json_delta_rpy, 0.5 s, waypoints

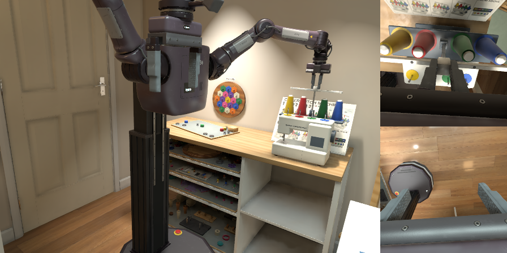R 399 -433 1201, 0 0 -100, 0 -100 0, 110. L 452 671 1124, 0 2 -100, 100 0 0, 19. Base. Camera 739 -847 1251, -57 78 -25, 80 59 3

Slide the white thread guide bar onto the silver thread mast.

{"right": {"position": {"x": 0.0, "y": 0.2, "z": 0.1}, "rotation": {"roll": 0.0, "pitch": -0.1, "yaw": 0.0}}, "left": {"position": {"x": -0.1, "y": 0.3, "z": -7.6}, "rotation": {"roll": 0.0, "pitch": -0.1, "yaw": 0.0}, "grip": 0.37}, "base": {"forward": 0.0, "left": 0.1, "turn_left": 0.0}}
